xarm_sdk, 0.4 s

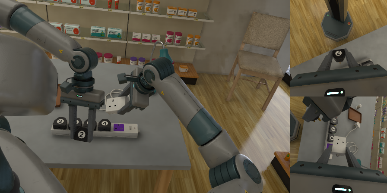R 519 282 164, 4 56 -83, 59 65 47, 54. L 344 280 110, -20 -21 -96, -54 84 -7, 49. Camera 57 -197 691, 63 51 -59, 69 -71 13
right.set_servo_cartesian([519.2, 281.8, 164.2, 150.3, -18.0, 147.7])
right.set_gripper_position(361)
left.set_servo_cartesian([343.9, 280.0, 110.2, -175.8, -16.3, -148.7])
left.set_gripper_position(324)

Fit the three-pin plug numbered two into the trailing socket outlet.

right.set_servo_cartesian([475.2, 317.5, 183.9, 147.3, -12.9, 154.7])
right.set_gripper_position(295)
left.set_servo_cartesian([344.9, 350.8, 188.8, -157.7, -20.0, -151.2])
left.set_gripper_position(259)
